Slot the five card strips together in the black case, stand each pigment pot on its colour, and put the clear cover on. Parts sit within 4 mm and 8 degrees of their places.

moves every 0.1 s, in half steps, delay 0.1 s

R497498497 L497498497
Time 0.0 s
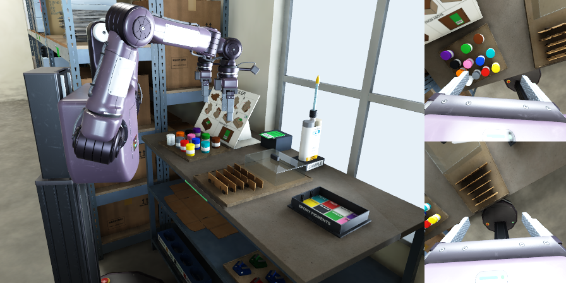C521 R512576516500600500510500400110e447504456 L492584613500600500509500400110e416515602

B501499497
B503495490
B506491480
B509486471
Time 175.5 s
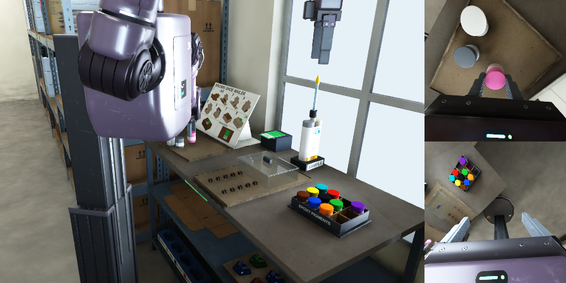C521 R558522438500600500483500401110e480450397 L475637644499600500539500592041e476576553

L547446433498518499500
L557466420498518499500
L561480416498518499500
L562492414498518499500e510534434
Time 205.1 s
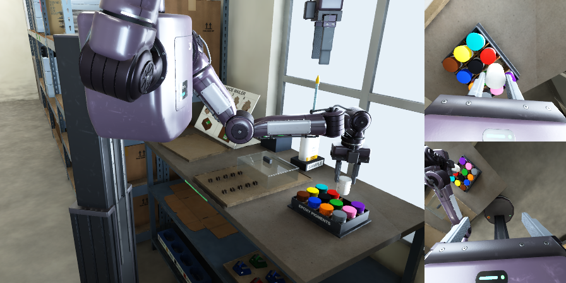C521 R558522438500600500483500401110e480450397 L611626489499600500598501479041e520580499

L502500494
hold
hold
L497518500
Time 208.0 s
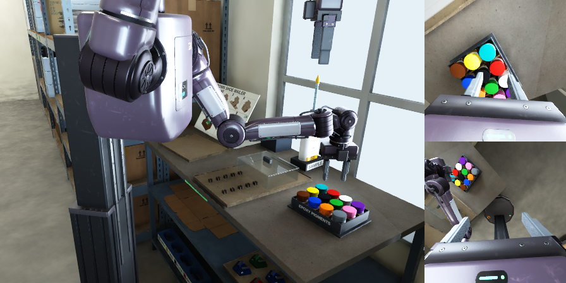C521 R558522438500600500483500401110e480450397 L602627501501600500600499497043e512586503

L433496582500476503500e450522524
L433498582502476501500
L433500579500476500500
L433500579500476500500
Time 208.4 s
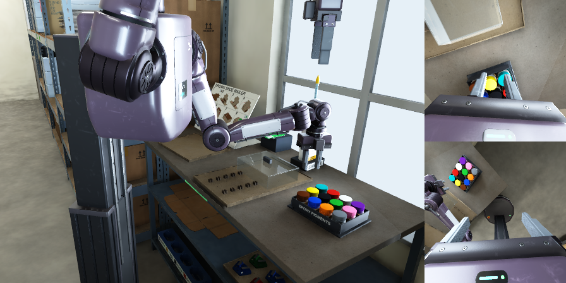C521 R558522438500600500483500401110e480450397 L588626519500600500599500516036e500591509

L433500579502476501500
L434498581502476501500
L434498581500476500500
L435500579500476500500
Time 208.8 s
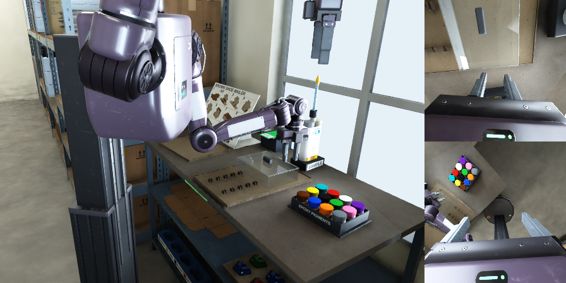C521 R558522438500600500483500401110e480450397 L573626537500600500594500534036e489594513

L436502575502478501500
L449504559502486501500
L463506542
L481504520500498500500
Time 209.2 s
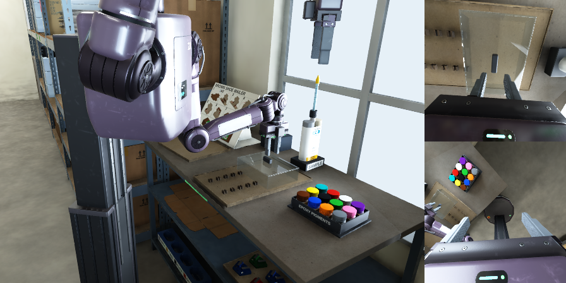C521 R558522438500600500483500401110e480450397 L560627554500600500587500548036e482595514

hold
hold
hold
L498514499502500501500
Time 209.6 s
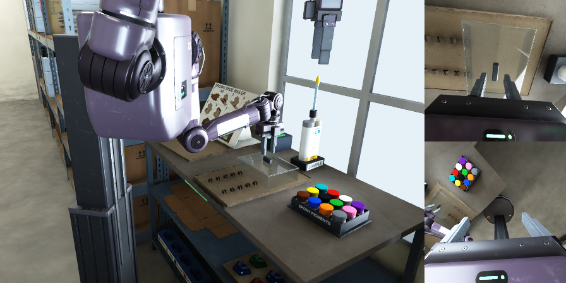C521 R558522438500600500483500401110e480450397 L558627556500600500587500549036e481595514

L498530499
L498534499
L498530499501500498464
L497518497
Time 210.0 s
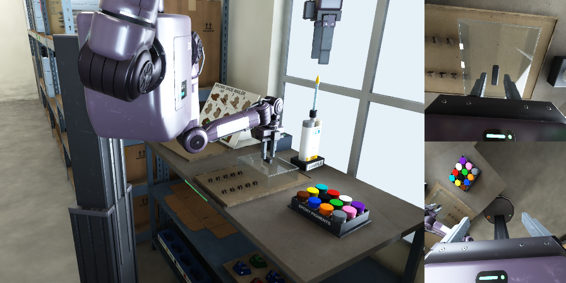C521 R558522438500600500483500401110e480450397 L558633557499600500587500549036e481595513

L497506497
hold
hold
hold
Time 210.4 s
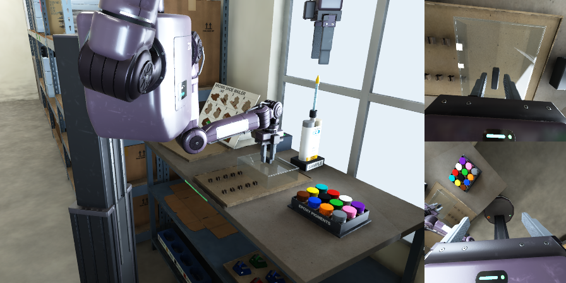C521 R558522438500600500483500401110e480450397 L558636556500600501587500549028e480595512

hold
hold
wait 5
L500486497
L501472496
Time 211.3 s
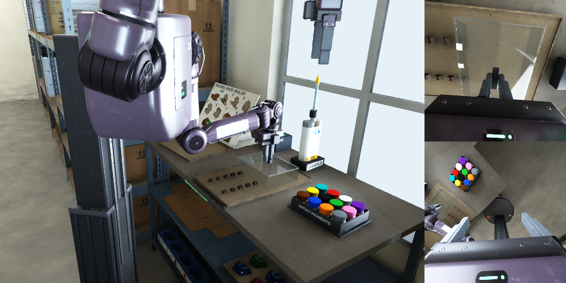C521 R558522438500600500483500401110e480450397 L558636556500600501587500549014e480595512

L504450488
L512434473
L527438447500498500500
L540452422
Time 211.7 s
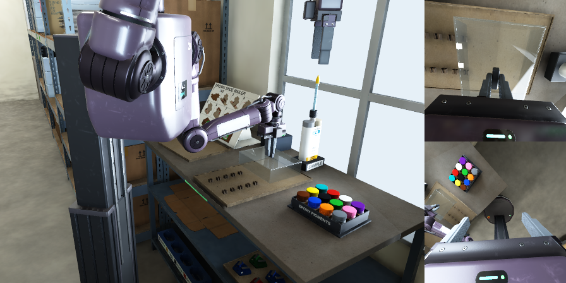C521 R558522438500600500483500401110e480450397 L560626554500600501587500549014e481595515

L548466410500498500500
L552480408500498500500
L552492405500498500500
L552496405498498499500
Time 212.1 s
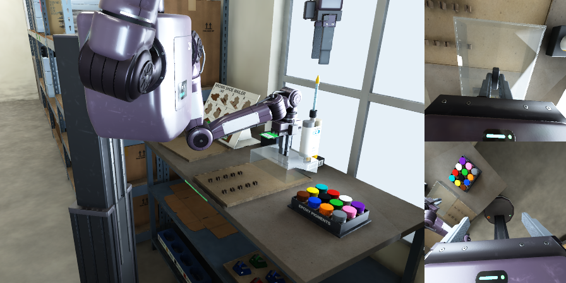C521 R558522438500600500483500401110e480450397 L570619535499600501586500551014e488593517

L552498405498498499500
L552496405498498499500
L552496405498498499500
L550496404498498499500
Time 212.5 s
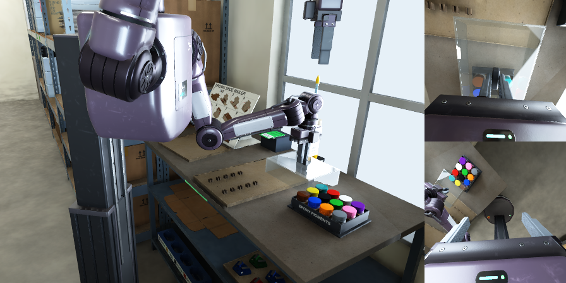C521 R558522438500600500483500401110e480450397 L583619514499600500585500553014e498592513

L550498404500498500500
L549500408501498498500
L539502426500498497500
L526504449
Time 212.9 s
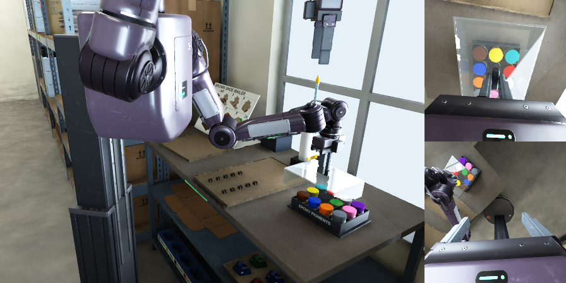C521 R558522438500600500483500401110e480450397 L595619494499600501584500554014e509587506

L512502473
hold
hold
hold
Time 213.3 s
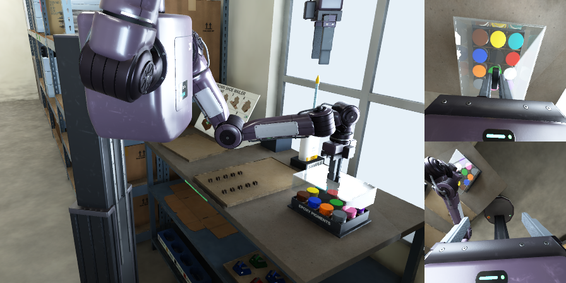C521 R558522438500600500483500401110e480450397 L599620487500600500584500555014e513586502

hold
hold
L498508499
L498522499
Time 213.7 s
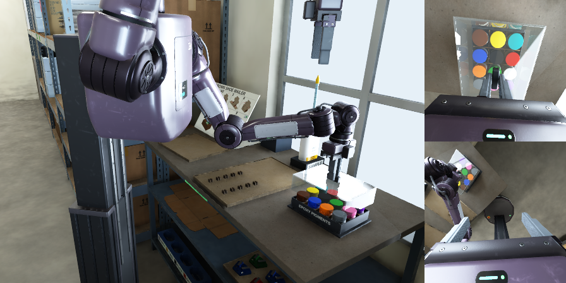C521 R558522438500600500483500401110e480450397 L599621487500600500584500555014e513586502

L496528499
L496526499
L497520497
L498512499
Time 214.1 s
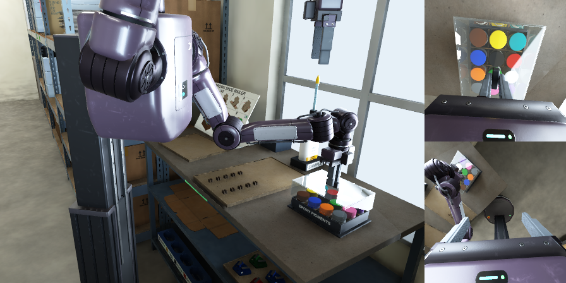C521 R558522438500600500483500401110e480450397 L599627487500600500584500555014e511586501

L498504499
hold
hold
L497512497
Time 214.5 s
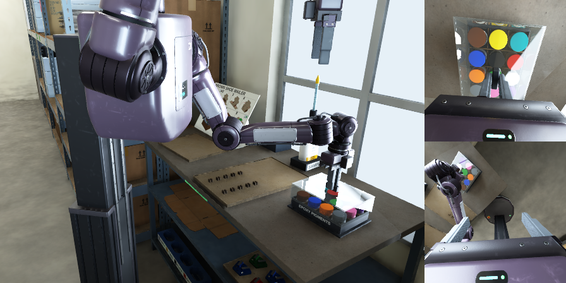C521 R558522438500600500483500401110e480450397 L599629487500600500584500555014e511587500

L496528499
L496528499
L498522499
L498512499
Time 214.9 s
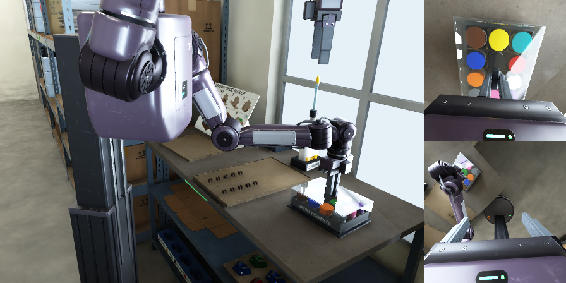C521 R558522438500600500483500401110e480450397 L599634487500600500584500555014e510587499

L496506499500500500522
hold
hold
hold
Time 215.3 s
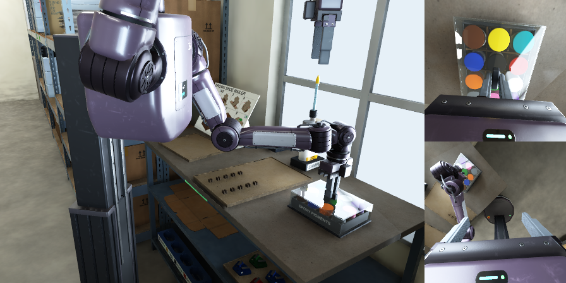C521 R558522438500600500483500401110e480450397 L599636487500600500584500555014e510587499

L498498499
hold
hold
hold
L498476499500500500540
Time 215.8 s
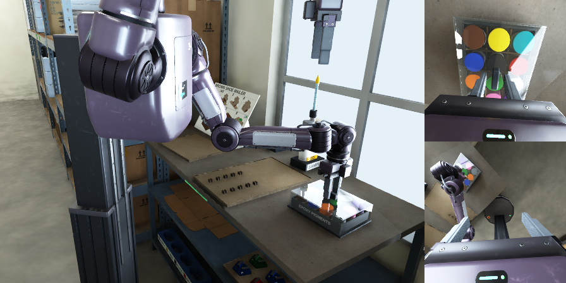C521 R558522438500600500483500401110e480450397 L599637487500600500584500555036e510587499

L498450499500500500540
L497424500500500500540
L497410500500500500540
L498422499500500500540
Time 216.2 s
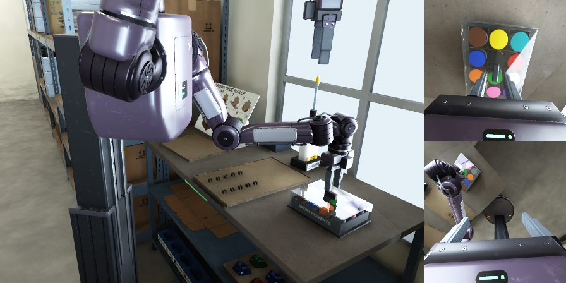C521 R558522438500600500483500401110e480450397 L599627487500600500584500555036e511586501

L497444500500500500540e514490501
L497470497500500500540
L497490497500500500538
hold
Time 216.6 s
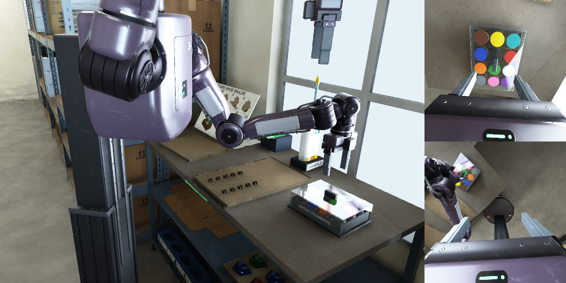C521 R558522438500600500483500401110e480450397 L599614487500600500584500555087e514585503

hold
hold
hold
hold
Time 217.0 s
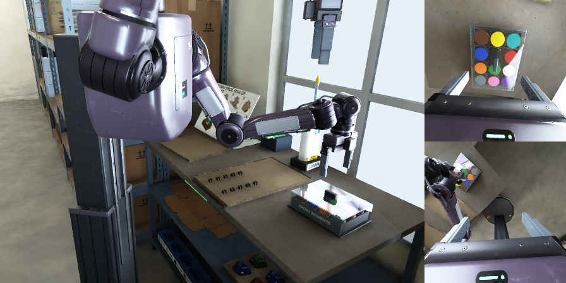C521 R558522438500600500483500401110e480450397 L599614487500600500584500555110e514585503

hold
hold
hold
hold
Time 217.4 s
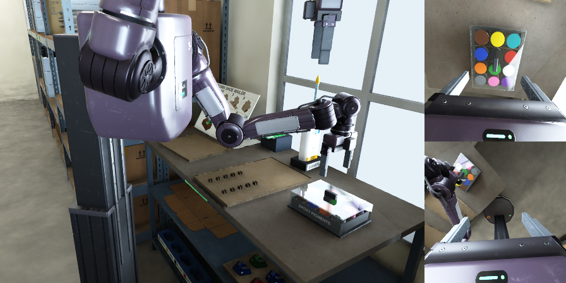C521 R558522438500600500483500401110e480450397 L599614487500600500584500555110e514585503

hold
hold
hold
hold
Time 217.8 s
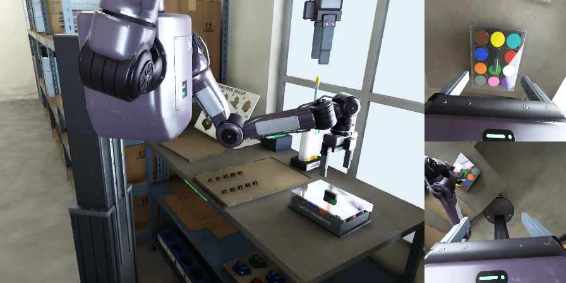C521 R558522438500600500483500401110e480450397 L599614487500600500584500555110e514585503

done
